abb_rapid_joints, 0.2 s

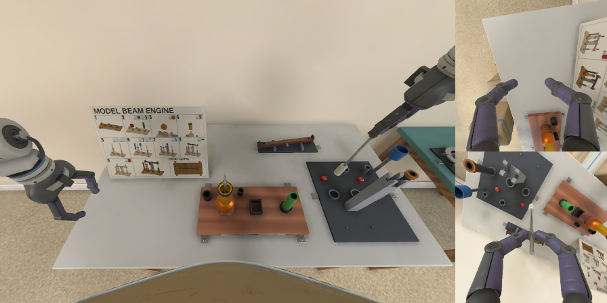R joints 147 48 -128 111 -77 31 29, 371 -349 1111, 11 5 -99, -46 89 -1, 9, tips 0 -12 146, 0 13 146. L joints 123 65 -125 136 -77 6 -27, 268 373 952, 0 0 -100, 100 -8 0, 47, tips 0 32 146, 0 -31 147. Torso joints 523. Base. Head 0 52. Camera 95 0 1385, 62 0 -79, 0 -100 0
T_ROB_R: MoveAbsJ [146.9,47.5,-128.3,111.2,-77.3,31.0,29.1], vmax, fine, tool0;
T_ROB_R: g_MoveTo 8.6;
T_ROB_R: Set_thumb [0.0,-11.8,145.9];
T_ROB_R: Set_index [0.0,13.4,146.2];
T_ROB_L: MoveAbsJ [123.4,65.1,-124.9,135.5,-77.3,5.6,-27.3], vmax, fine, tool0;
T_ROB_L: g_MoveTo 46.6;
T_ROB_L: Set_thumb [0.0,32.0,146.0];
T_ROB_L: Set_index [0.0,-31.2,146.9];
Set_torso [522.7];
Set_base [0.0,0.0,0.0];
Set_head [0.0,51.6];

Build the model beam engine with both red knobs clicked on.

T_ROB_R: MoveAbsJ [149.0,43.9,-124.0,118.0,-74.7,34.6,43.0], vmax, fine, tool0;
T_ROB_R: g_MoveTo 0.0;
T_ROB_R: Set_thumb [0.0,0.7,140.8];
T_ROB_R: Set_index [0.0,-5.6,138.2];
T_ROB_L: MoveAbsJ [123.3,65.1,-124.9,135.5,-77.3,5.5,-27.4], vmax, fine, tool0;
T_ROB_L: Set_thumb [0.0,32.3,145.9];
T_ROB_L: Set_index [0.0,-31.8,146.9];
Set_head [-0.1,51.6];
